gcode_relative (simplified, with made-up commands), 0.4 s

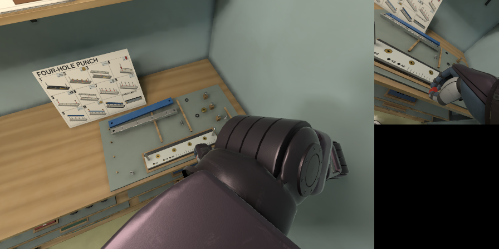R 214 -256 95, 7 8 -99, 77 -64 1, 7, tips 13 29 104, 20 49 105, 6 50 105, -8 35 48, -18 34 43. Base. Head -48 60. Camera 92 -53 784, 33 -37 -87, -75 -67 0

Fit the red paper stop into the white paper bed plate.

G91 G1 X65.9 Y66.7 Z-3.2 A-0.1 B0.1 C-4.2 S0.0
